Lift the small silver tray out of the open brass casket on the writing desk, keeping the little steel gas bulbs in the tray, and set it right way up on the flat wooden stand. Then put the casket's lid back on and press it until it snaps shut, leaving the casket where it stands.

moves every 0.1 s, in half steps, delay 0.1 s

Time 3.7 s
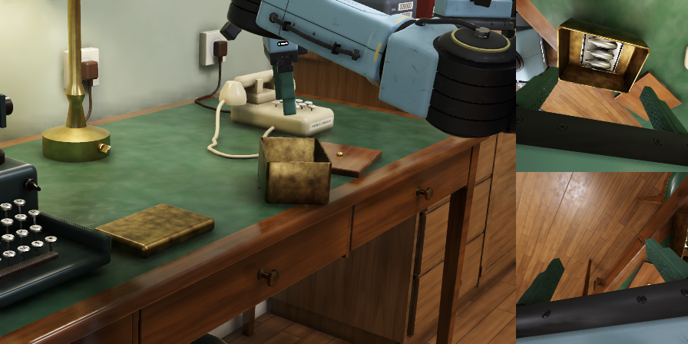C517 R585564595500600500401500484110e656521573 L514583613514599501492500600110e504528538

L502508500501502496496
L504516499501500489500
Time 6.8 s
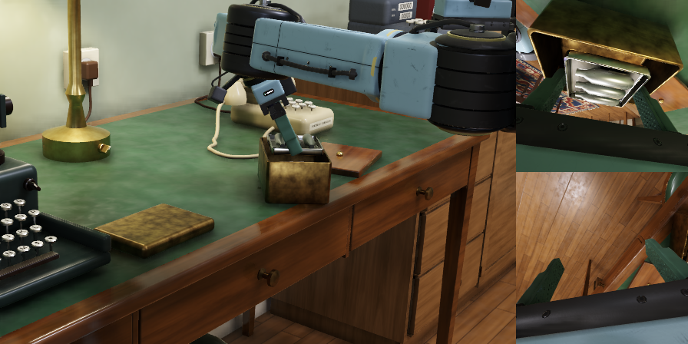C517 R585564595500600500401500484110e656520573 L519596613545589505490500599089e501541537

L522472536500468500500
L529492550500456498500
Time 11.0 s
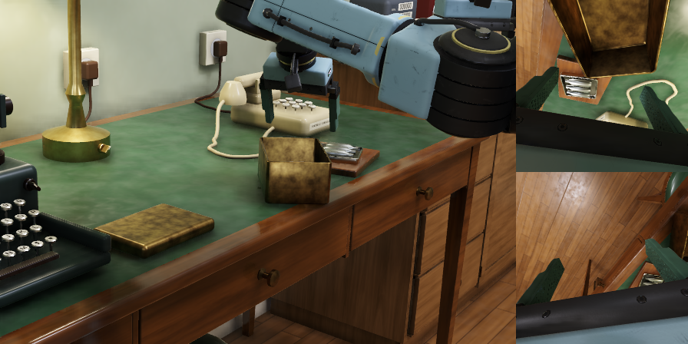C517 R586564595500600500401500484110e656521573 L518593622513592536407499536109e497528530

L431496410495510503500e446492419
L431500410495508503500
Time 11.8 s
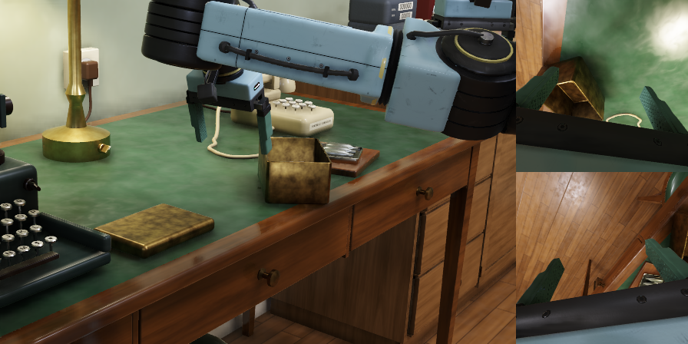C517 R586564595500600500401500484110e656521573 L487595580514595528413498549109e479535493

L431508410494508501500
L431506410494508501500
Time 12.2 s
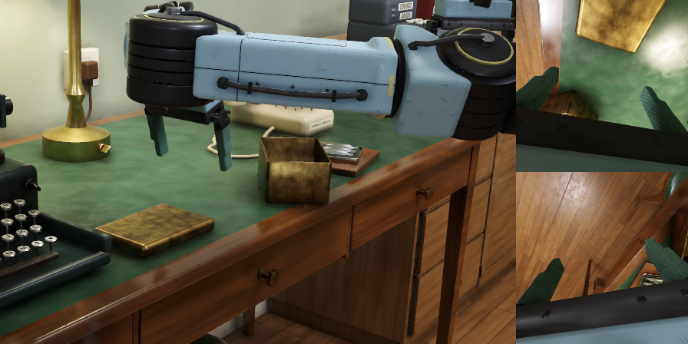C517 R586564595500600500401500484110e656521573 L472596561514596523416499555109e477542476

L435508416494508501500
L441506422494508501500
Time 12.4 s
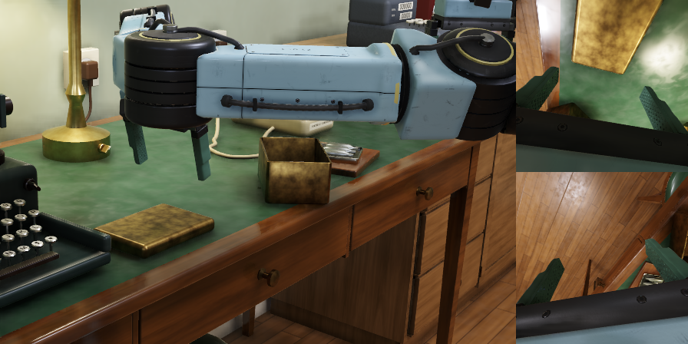C517 R586564595500600500401500484110e656521573 L466597552515597521418500557109e478545470

L456506441496506501500
L472504462e506520482
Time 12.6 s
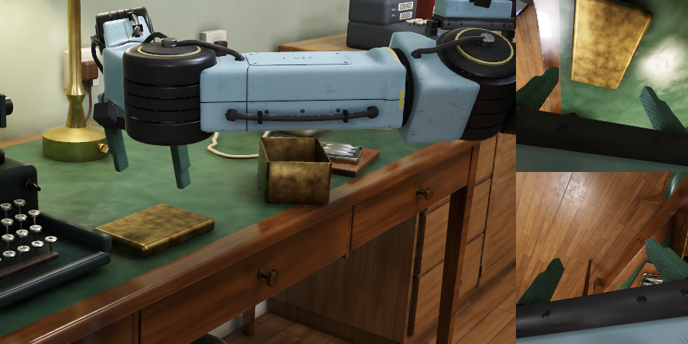C517 R586564595500600500401500484110e656521573 L462597547515597520419500559109e478547466

L485502483499502502500e502512491
L495500497
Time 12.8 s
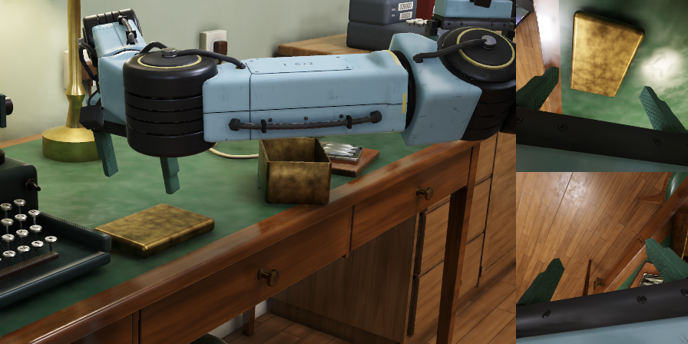C517 R585564595500600500401500484110e656521573 L460598545514597520420500559109e479549465

L500502498498500500500
hold
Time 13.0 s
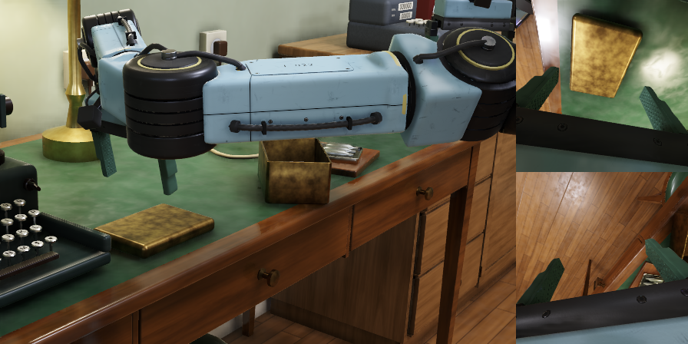C517 R586564595500600500401500484110e656521573 L460598545514597519419500559109e479549465

L500500500500500500467
L500508502
L500514500
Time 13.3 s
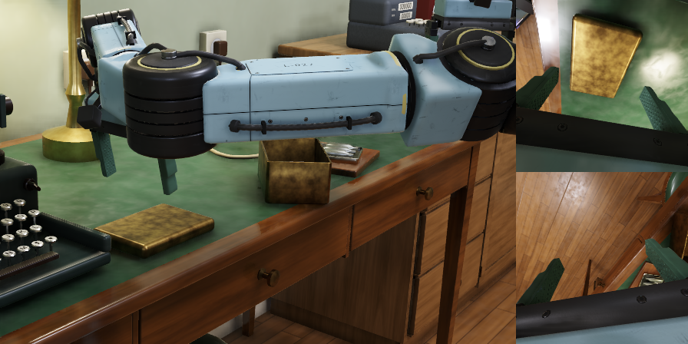C517 R586564595500600500401500484110e656521573 L460598545514597519420500559103e479549465

L500518500500500500514
L500518500
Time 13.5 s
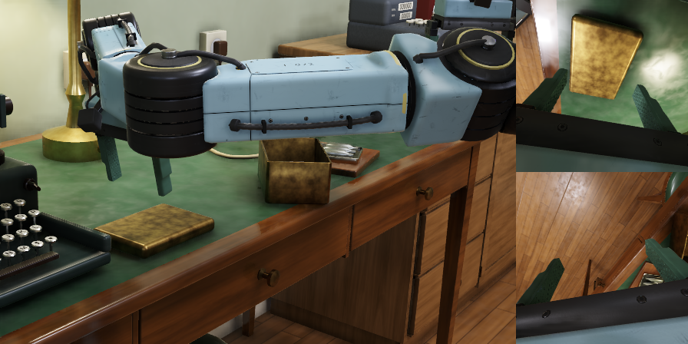C517 R586564595500600500401500484110e656521573 L460600545514597519420500559076e479549465

L500514500
L500510500
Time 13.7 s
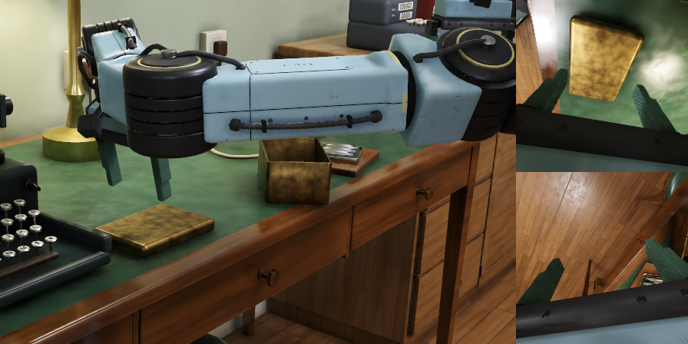C517 R586564595500600500401500484110e656521573 L460602545514597519420500559109e479549465

hold
hold
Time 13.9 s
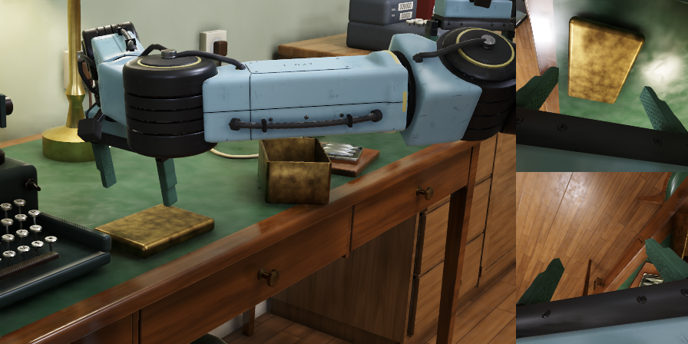C517 R586564595500600500401500484110e656521573 L460602545514597519420500559110e479549464

hold
L506506507504500499500
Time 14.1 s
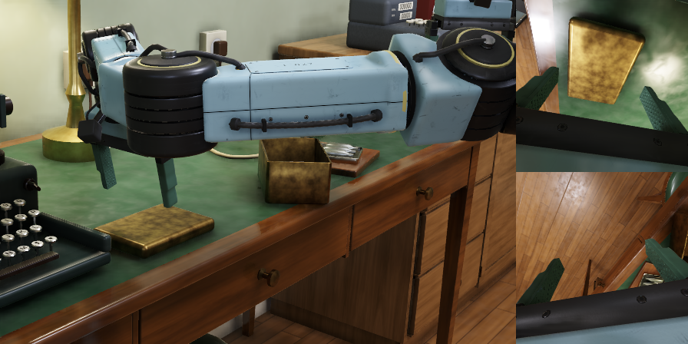C517 R586564595500600500401500484110e656521573 L460602545514597519420500559110e479549465

L514514513510500499500
L524526521516500500500
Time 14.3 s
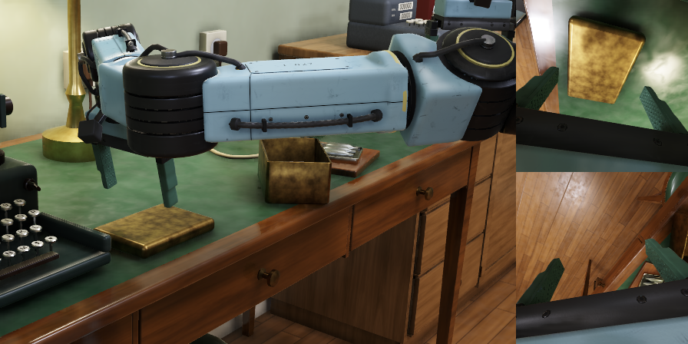C517 R586564595500600500401500484110e656521573 L462604546514596523420498559110e479549464

L530532527520500499500
L528530528520500499500
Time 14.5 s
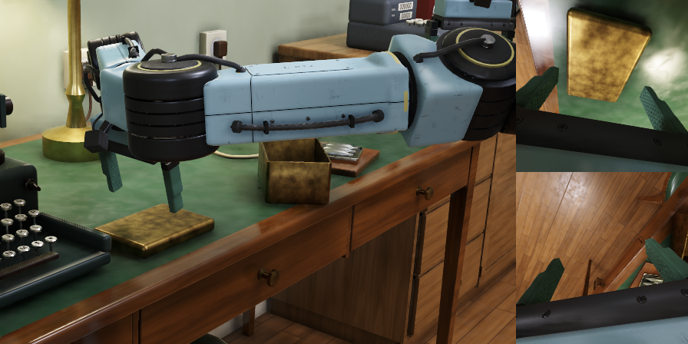C517 R586564595500600500401500484110e656521573 L464606548514595528420495559110e479550462

L522524523516500500500
L514522513510502499500
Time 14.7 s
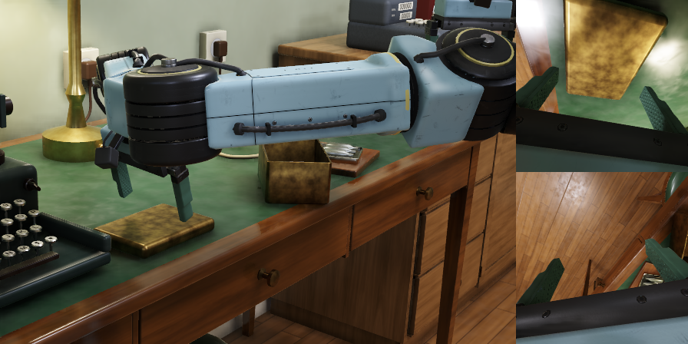C517 R586564595500600500401500484110e656521573 L467610551515593534420491559110e480551461

L503520505
L497516503
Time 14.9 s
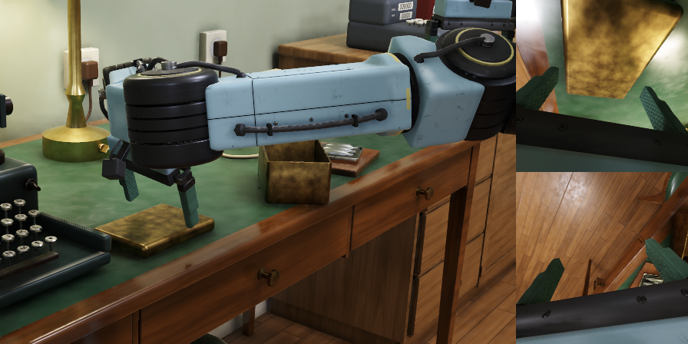C517 R586564595500600500401500484110e656521573 L468612552515592537420489559110e480551461

L495510503
L493506504e496488509
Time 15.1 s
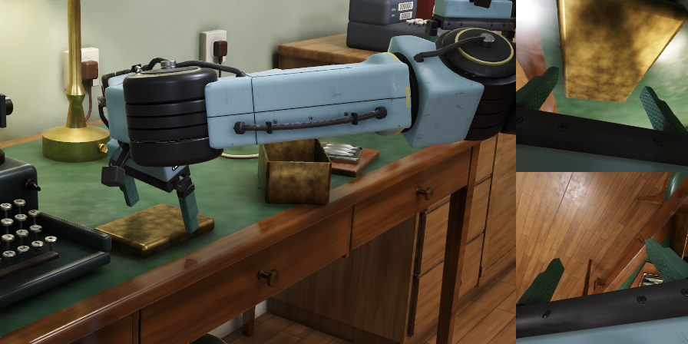C517 R586564595500600500401500484110e656521573 L467613553515592537420489559110e479551462

L491504504e497488511
L493502506497500497500e496490516
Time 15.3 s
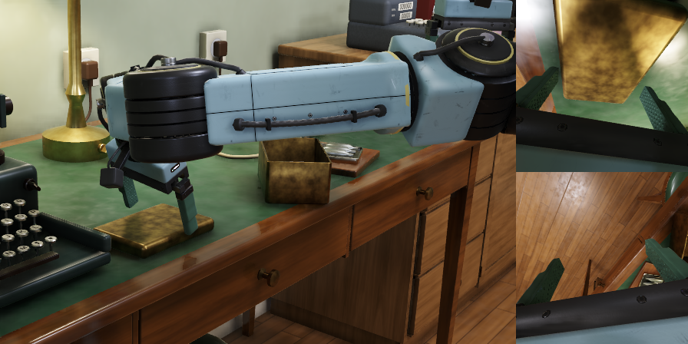C517 R586564595500600500401500484110e656521573 L467614553515592537420490559110e479549463

L495500505497500495500e496490516
L497504503496500493500
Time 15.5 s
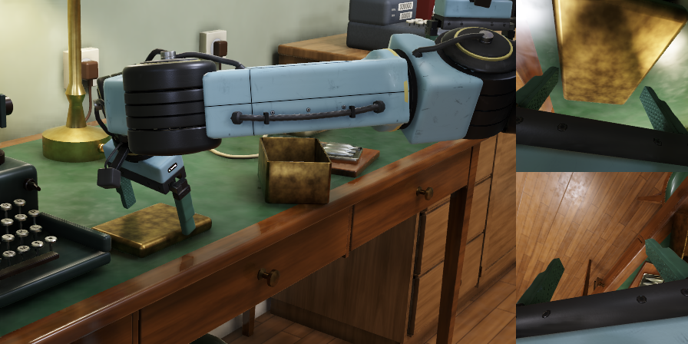C517 R586564595500600500401500484110e656521573 L466614554517592536420492559110e479548465

L497504503496500493500
L497504503494500493500
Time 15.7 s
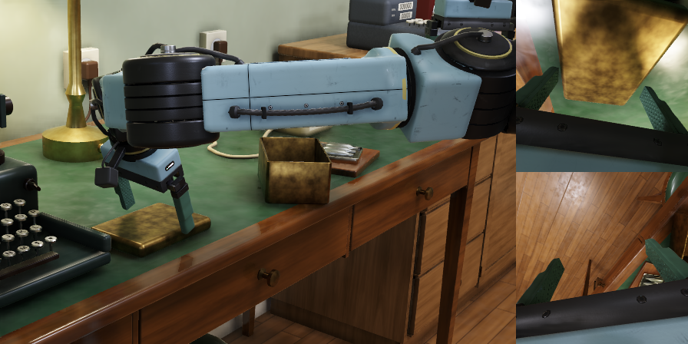C517 R586564595500600500401500484110e656521573 L466614554520592534420495560110e478548466

L497506503494498493500
L497510503
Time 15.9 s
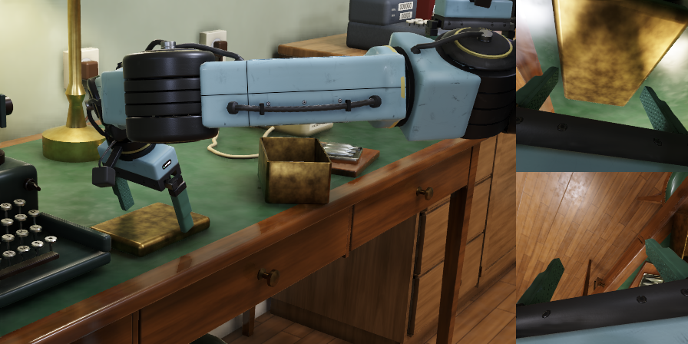C517 R586564595500600500401500484110e656521573 L465614554521592533420498559110e478547468

L496514501497500497500
hold
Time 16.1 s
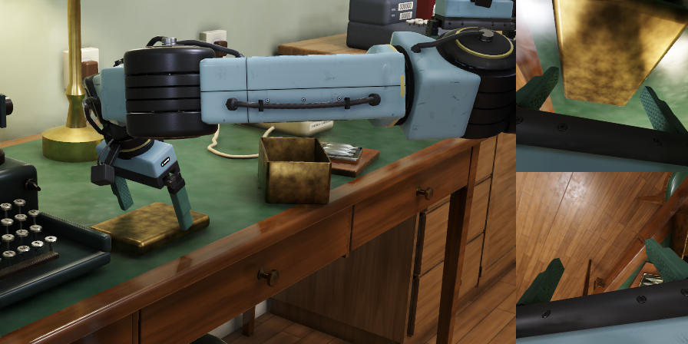C517 R586564595500600500401500484110e656521573 L465614554522592533419498559110e478547469

hold
hold
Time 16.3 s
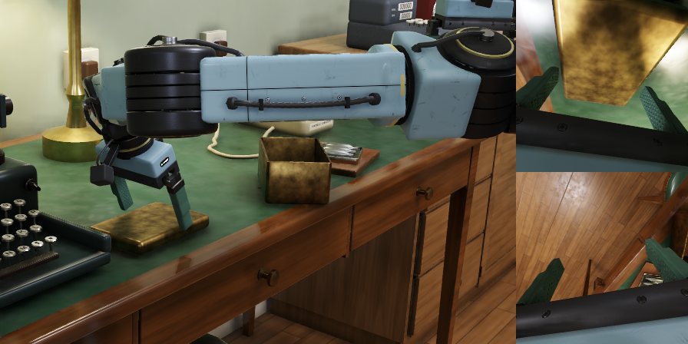C517 R586564595500600500401500484110e656521573 L465615554522592532419499559110e478547469

hold
hold
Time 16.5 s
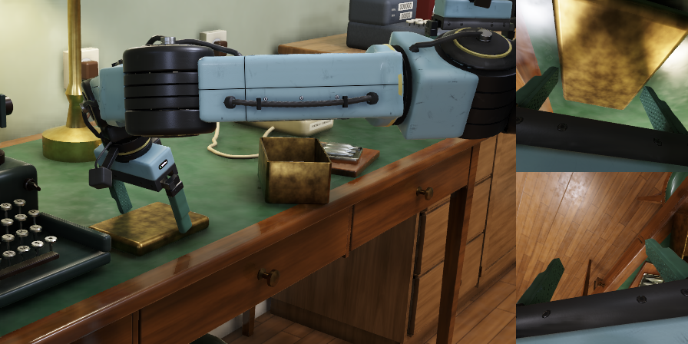C517 R586564595500600500401500484110e656521573 L465615554523592531419500559110e478546470

hold
L500502500500500502490
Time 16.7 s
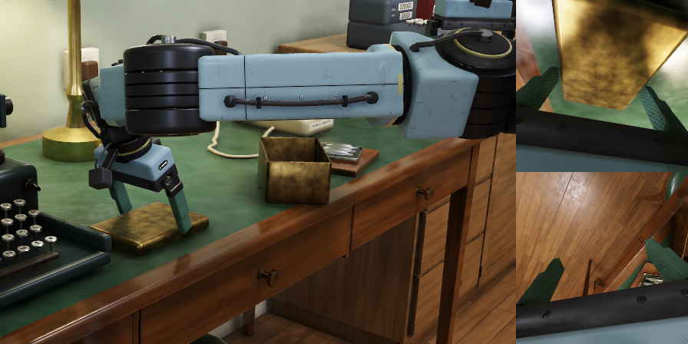C517 R586564595500600500401500484110e656521573 L465616554523592531419500559110e478546470

L500500500500500502490
L500500502500500500487
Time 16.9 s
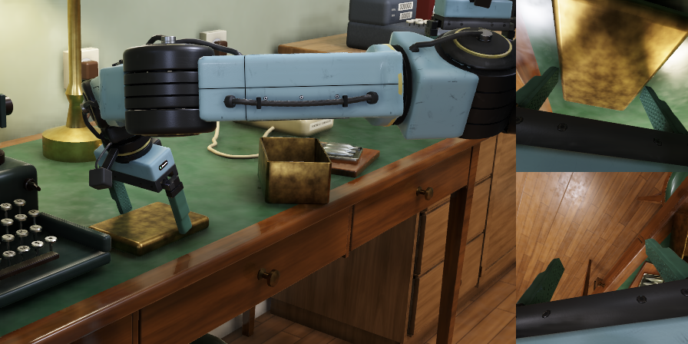C517 R586564595500600500401500484110e656521573 L465616554523592531419500559110e478546469

hold
L500498500
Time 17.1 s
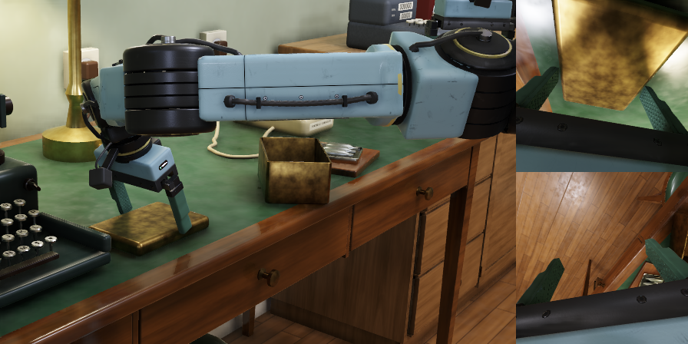C517 R586564595500600500401500484110e656521573 L465616554523592531419500559109e478546470

L502486500
L500468500
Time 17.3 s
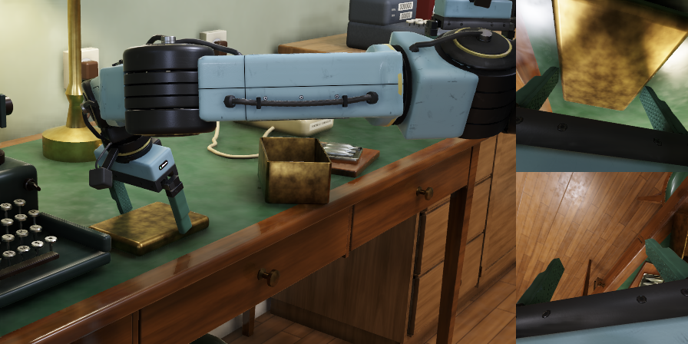C517 R585564595500600500401500484110e656521573 L465615554523592531419500559109e478546469

L500442500
L500420500
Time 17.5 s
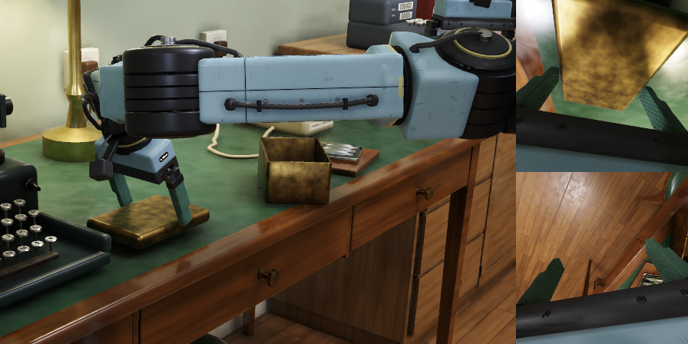C517 R586564595500600500401500484110e656521573 L465609554523592531419500559109e478547468

L505408503
L511410512
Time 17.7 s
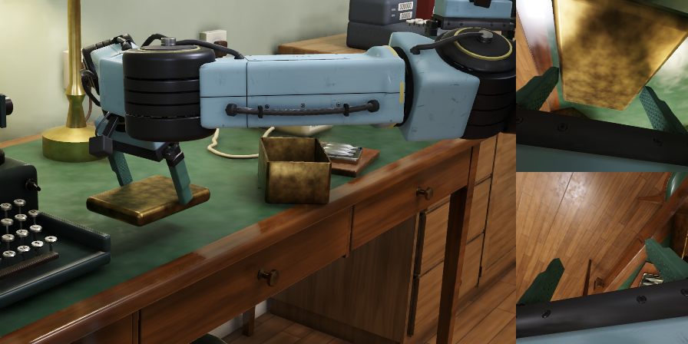C517 R586564595500600500401500484110e656521573 L466597555523592532419500559109e478546467

L532438537500490500500
L553470563500478500500
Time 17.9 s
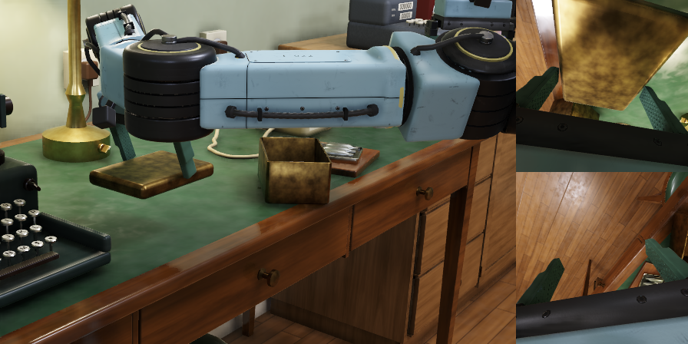C517 R586564595500600500401500484110e656521573 L468592558522592532417500556109e478545469

L565490576500474500500
L568496580500474500500
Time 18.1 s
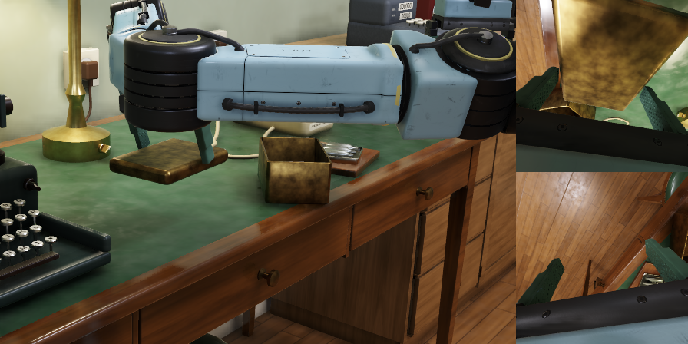C517 R585564595500600500401500484110e656521573 L477591568517592534411500546109e477543474

L570498579500474500500
L570498579500474500500
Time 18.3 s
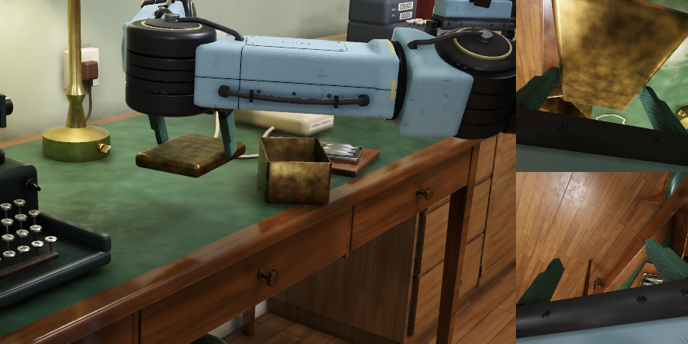C517 R585564595500600500401500484110e656521573 L482591575515592535408500539109e477540481

L568500578500474500500
L568500578502474500500e512472578
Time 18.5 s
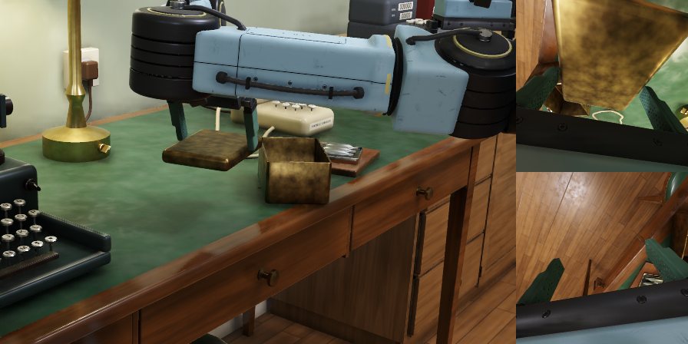C517 R586564595500600500401500484110e656521573 L492591585510592537404500527109e478538489

L568498578502474500500
L568496578500474500500
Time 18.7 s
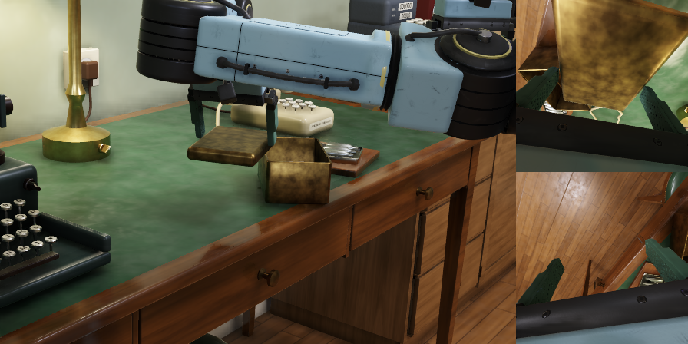C517 R585564595500600500401500484110e656521573 L497591592508592538402500520109e480535498

L568502578500474500500
L567506576500474500500
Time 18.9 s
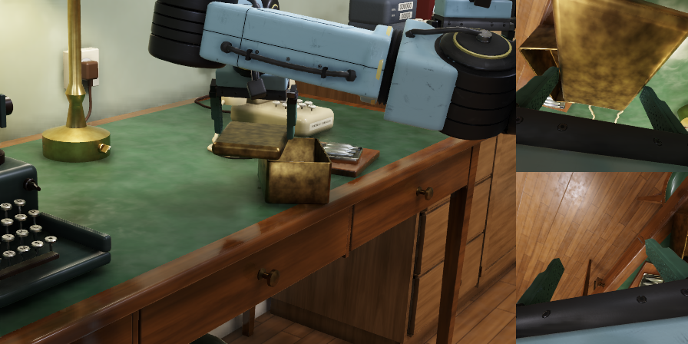C517 R586564595500600500401500484110e656521573 L506591602503592538400500508109e483532508

L564510570500474500500
L558510564502478500500e543488578
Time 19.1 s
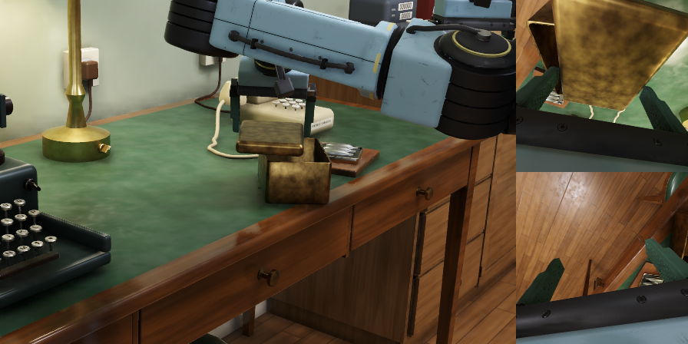C517 R586564595500600500401500484110e656521573 L513593610499592538400500499109e488531517

L544510549502484500500e535490557
L526506530500490500500e526492539
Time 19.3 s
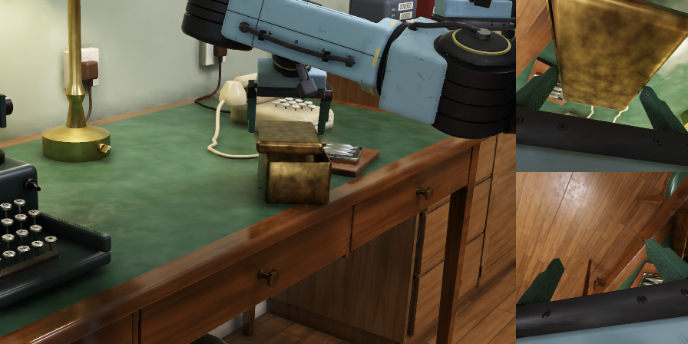C517 R586564595500600500401500484110e656521573 L517593614498592539400500494109e492530524

L512502513500494500500
L503498503
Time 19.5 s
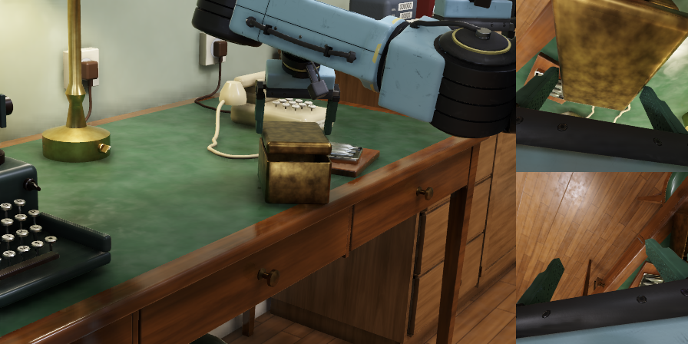C517 R586564595500600500401500484110e656521573 L518594616497592539400500492109e493529526

hold
hold
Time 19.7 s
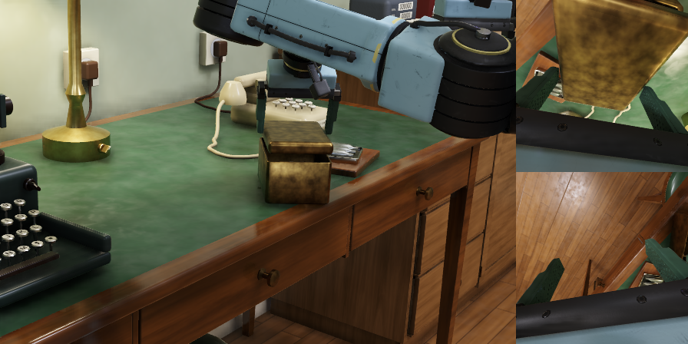C517 R586564595500600500401500484110e656521573 L518594616497592539400500492109e493529526

hold
L500502500
L500508500500502500500
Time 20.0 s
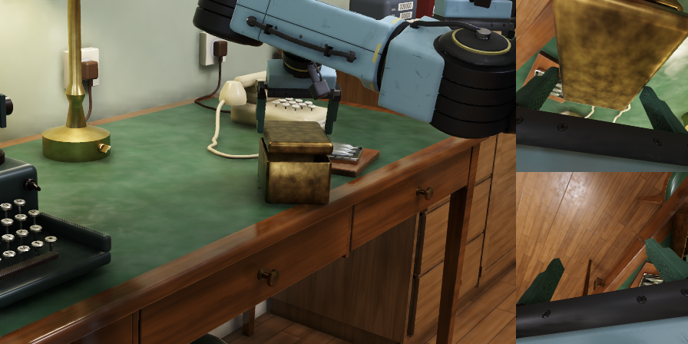C517 R586564595500600500401500484110e656521573 L518594616497592539400500492109e493529526

L500510500
L500508500
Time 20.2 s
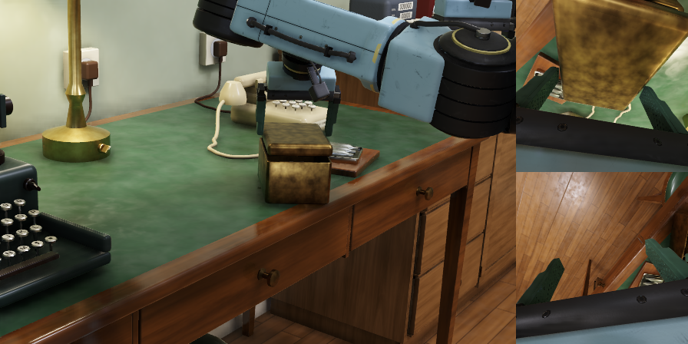C517 R586564595500600500401500484110e656521573 L518595616497592539400500493109e493530526

L500508500
L500510500
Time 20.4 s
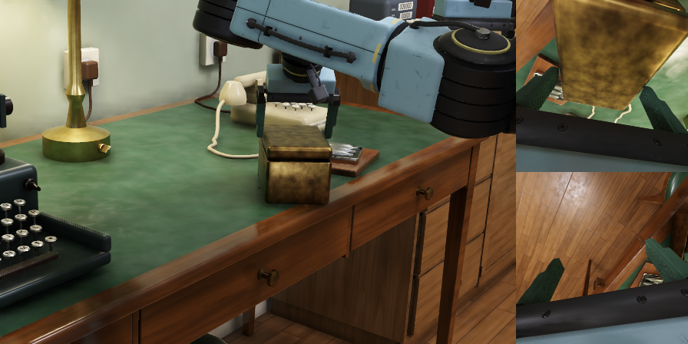C517 R586564595500600500401500484110e656521573 L518596616497592539400500493109e493530526

L500510498
L500514498
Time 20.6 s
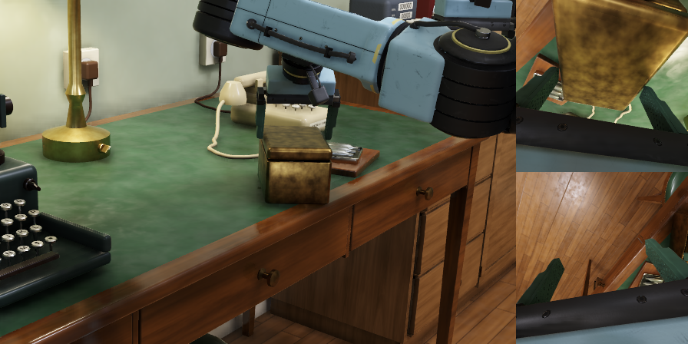C517 R586564595500600500401500484110e656521573 L518596616497592539400500493109e493531526

L500518498
L500522498
L500526498
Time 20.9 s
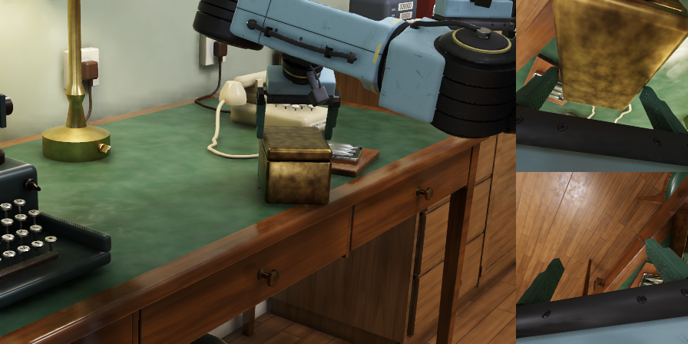C517 R586564595500600500401500484110e656521573 L518597616497592540400500493109e493531526

L500528500
L500534500
